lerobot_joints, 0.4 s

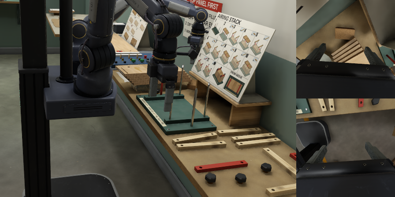R joints 64 0 -2 99 -9 64 -64, 182 -568 215, 0 0 -100, 0 -100 0, 110. L joints -14 58 0 51 -20 76 -18, 627 91 154, 0 0 -100, -62 -79 0, 110. Torso joints 510. Base. Camera -208 -1500 606, 33 87 -36, 94 -32 8
{"right_j1.pos": 64.4, "right_j2.pos": -0.4, "right_j3.pos": -2.4, "right_j4.pos": 98.6, "right_j5.pos": -8.7, "right_j6.pos": 63.5, "right_j7.pos": -64.2, "right_grip.pos": 100, "left_j1.pos": -14.3, "left_j2.pos": 58.4, "left_j3.pos": -0.2, "left_j4.pos": 51.1, "left_j5.pos": -20.0, "left_j6.pos": 76.3, "left_j7.pos": -18.1, "left_grip.pos": 100, "t1.pos": 509.7, "forward.pos": 0.0, "left.pos": 0.0, "turn_left.pos": 0.0}

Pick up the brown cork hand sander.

{"right_j1.pos": 64.4, "right_j2.pos": -0.3, "right_j3.pos": -2.4, "right_j4.pos": 98.6, "right_j5.pos": -8.7, "right_j6.pos": 63.6, "right_j7.pos": -64.2, "right_grip.pos": 100, "left_j1.pos": -13.5, "left_j2.pos": 62.9, "left_j3.pos": -0.5, "left_j4.pos": 50.1, "left_j5.pos": -20.1, "left_j6.pos": 72.6, "left_j7.pos": -17.3, "left_grip.pos": 100, "t1.pos": 509.6, "forward.pos": 0.0, "left.pos": -0.1, "turn_left.pos": 0.0}
